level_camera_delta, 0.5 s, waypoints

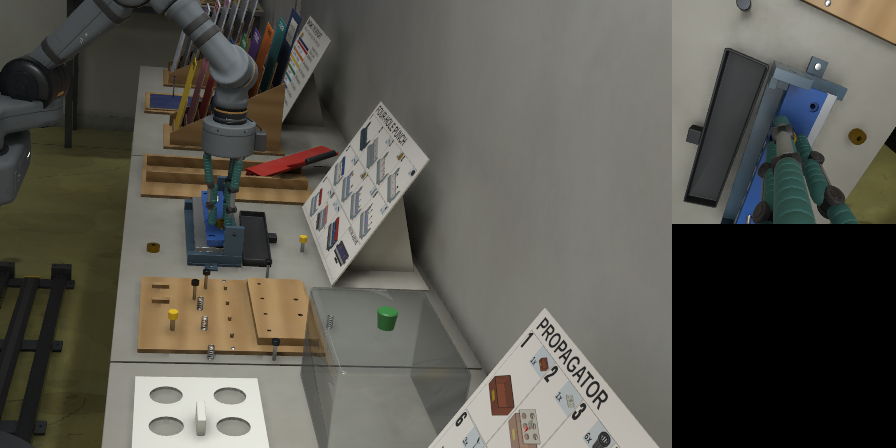R -146 677 1761, 0 100 0, -31 0 -95, 22. Base. Camera 742, 4 35 93, 99 -12 0

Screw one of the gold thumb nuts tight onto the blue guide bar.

R500501499500618500491
